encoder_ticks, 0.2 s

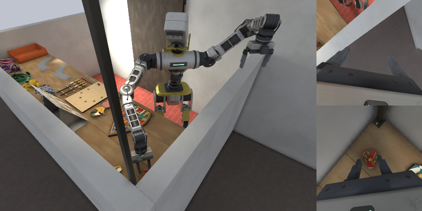R joints 76 28 -96 46 -94 50 8, 661 -260 75, 38 8 -92, 21 -98 0, 46. L joints -13 138 35 79 136 -109 19, 377 339 539, 0 0 -100, 0 100 0, 110. Torso joints 467. Base. Camera 1135 -212 960, -75 5 -66, 8 100 -1
2912,2366,960,2566,981,2614,2140,46,1900,3623,2448,2951,3596,812,2260,110,467,0,0,2048

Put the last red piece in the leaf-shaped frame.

2895,2356,961,2547,982,2599,2131,46,1899,3624,2449,2950,3596,812,2260,110,467,0,0,2048
